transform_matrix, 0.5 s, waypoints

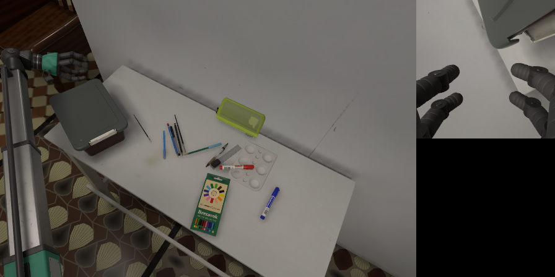R 105 1076 155, 92 -1 -39, -38 11 -92, 55, tips 18 -36 146, 18 36 146, -18 36 147, -18 -36 147. Camera 362 119 1025, 17 50 -85, 97 -24 5
matrix: -0.057 -0.383 0.922 0.105 -0.993 0.114 -0.014 1.076 -0.100 -0.917 -0.387 0.155; gripper: 0.055; thumb: 0.018 -0.036 0.146; index: 0.018 0.036 0.146; middle: -0.018 0.036 0.147; ring: -0.018 -0.036 0.147

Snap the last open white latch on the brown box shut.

matrix: -0.115 -0.436 0.893 0.104 -0.989 0.139 -0.060 1.068 -0.098 -0.889 -0.447 0.141; thumb: 0.018 -0.035 0.147; index: 0.018 0.035 0.146; ring: -0.018 -0.035 0.147
